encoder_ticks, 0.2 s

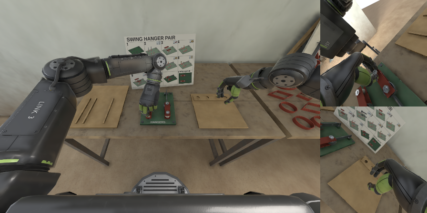R joints 122 77 -113 124 79 -63 37, 435 -288 119, 0 -1 -100, 97 25 -1, 24, tips 15 27 124, 24 66 125, 6 66 125, -10 40 66, -21 39 59. L joints 95 10 -101 70 126 -111 -134, 417 59 54, -4 2 -100, 96 -29 -4, 12, tips 14 -33 124, 24 -61 125, 7 -61 125, -10 -43 57, -21 -41 52. Torso joints 329. Base. Head 0 50. Camera 99 -2 463, 64 0 -77, 0 -100 0
3432,2921,768,3463,2950,1336,2464,24,15,27,124,24,66,125,6,66,125,-10,40,66,-21,39,59,3134,2159,894,2850,3481,786,520,12,14,-33,124,24,-61,125,7,-61,125,-10,-43,57,-21,-41,52,329,0,0,2048,2047,2616

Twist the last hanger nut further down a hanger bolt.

3432,2921,768,3463,2950,1336,2464,24,15,27,124,24,66,125,7,67,125,-10,41,66,-22,39,59,3134,2160,894,2850,3481,786,520,18,14,-29,124,24,-65,125,7,-65,125,-11,-43,56,-21,-42,52,329,0,0,2048,2047,2616
